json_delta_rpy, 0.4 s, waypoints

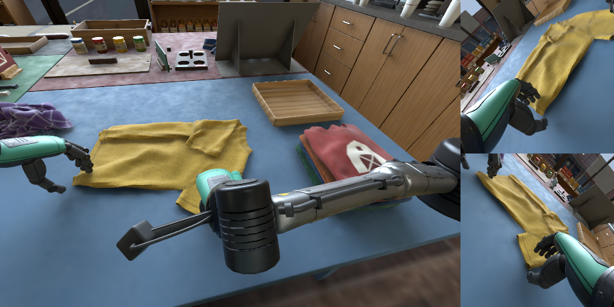R 397 -2 28, 8 1 -100, 98 18 8, 45, tips 15 17 124, 21 76 125, 4 77 125, -13 77 121, -28 79 109. L 505 302 26, 5 -4 -100, -84 55 -6, 46, tips 15 -17 124, 21 -77 125, 4 -77 125, -13 -77 122, -28 -79 109. Base. Head -6 30. Camera 205 -9 379, 70 -9 -71, -10 -99 3

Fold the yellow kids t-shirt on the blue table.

{"right": {"position": {"x": -1.8, "y": -0.6, "z": -9.8}, "rotation": {"roll": 0.0, "pitch": 0.0, "yaw": 0.3}, "grip": 0.47, "thumb": {"thumb_x": 0.2, "thumb_y": 0.0, "thumb_z": 0.0}, "index": {"index_x": 0.0, "index_y": 0.1, "index_z": 0.0}, "ring": {"ring_x": 0.0, "ring_y": 0.2, "ring_z": 0.0}, "little": {"little_x": 0.0, "little_y": 0.2, "little_z": 0.0}}, "left": {"position": {"x": -1.0, "y": 0.3, "z": -6.3}, "thumb": {"thumb_x": 0.1, "thumb_y": 0.0, "thumb_z": 0.0}, "index": {"index_x": -0.1, "index_y": 0.7, "index_z": 0.0}, "middle": {"middle_x": 0.0, "middle_y": -0.1, "middle_z": 0.0}, "ring": {"ring_x": 0.0, "ring_y": -0.2, "ring_z": 0.0}}, "base": {"forward": 0.0, "left": -0.1, "turn_left": 0.0}}
